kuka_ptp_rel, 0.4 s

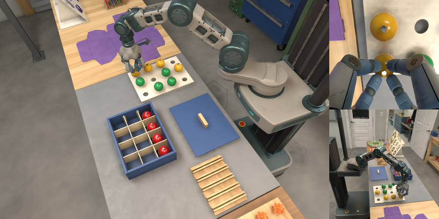R joints 38 -1 48 71 0 61 -86, 578 -397 69, 0 0 -100, 65 76 0, 19, tips 0 -19 157, 20 0 158, 0 19 158, -19 0 157. Torso joints 581. Base. Camera 662 509 931, -14 -56 -82, -94 33 -7

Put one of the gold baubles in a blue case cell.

PTP_REL {A1 0.01, A2 -0.01, A3 -0.08, A4 0.30, A5 0.02, A6 -0.21, A7 -0.01}
GRIP(11.2)
SET_thumb({thumb_x 0.0, thumb_y 4.1, thumb_z 0.0})
SET_index({index_x -6.0, index_y 0.0, index_z -0.1})
SET_middle({middle_x 0.0, middle_y -5.1, middle_z 0.0})
SET_ring({ring_x 5.1, ring_y 0.0, ring_z 0.0})
